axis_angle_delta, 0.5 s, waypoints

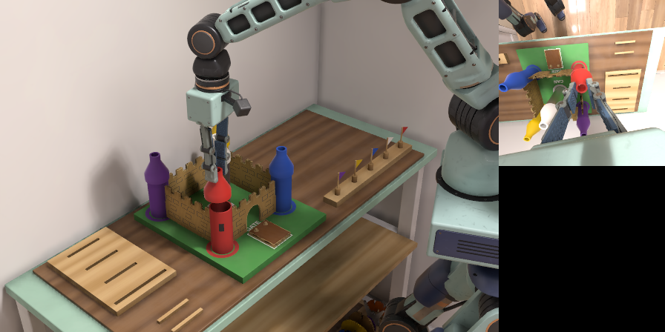R 526 113 239, 1 1 -100, 24 97 1, 23. Base. Camera 96 1203 986, 26 -80 -54, -95 -30 -2

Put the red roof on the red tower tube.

position: -0.3 -1.1 -2.4; rotation: -0.88 0.47 0.05 0.4; gripper: 2.0
